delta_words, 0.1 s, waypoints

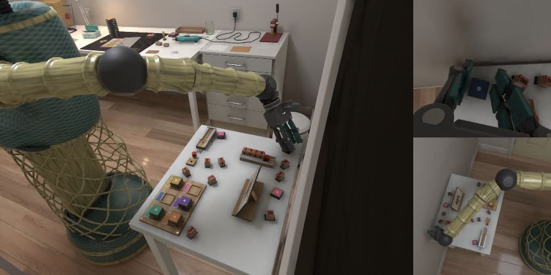R 251 620 681, 40 82 -40, -69 -1 -72, 40. Base. Camera 1427, -6 64 77, 100 10 0

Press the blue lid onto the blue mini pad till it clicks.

R up 1 tipaway 0 close 1 B500500500
